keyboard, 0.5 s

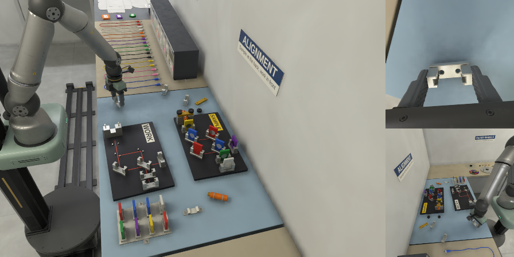R -316 825 1089, 0 100 0, 71 0 -71, 57. Base. Camera 869, 4 67 74, 100 -7 0

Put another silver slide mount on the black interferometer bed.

> d13 r72 s67 q5 x10
